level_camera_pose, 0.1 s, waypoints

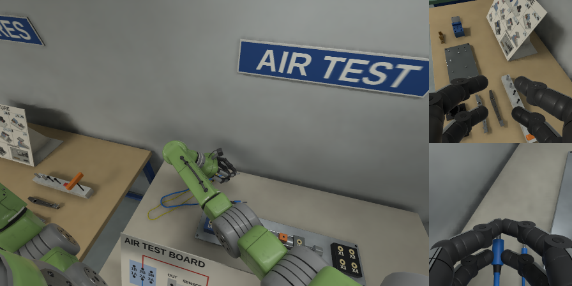R 67 644 431, 77 63 10, 14 -1 -99, 0, tips 18 -3 146, 18 7 146, -18 7 145, -18 -15 146. L -670 389 324, -61 65 46, 60 0 80, 26, tips 18 21 146, 18 -21 147, -18 -21 147, -18 21 147. Base. Camera 815, 0 74 68, 100 0 0
R517661358577563510514499401000t500500500i500500500m500500500r500500500 L333597331439565546560500580026t500500500i500500500m500500500r500500500 B500500500

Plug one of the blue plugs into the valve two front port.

R526646357575566510512501401000t500524484i500466476m500466477r500538476 B501500500
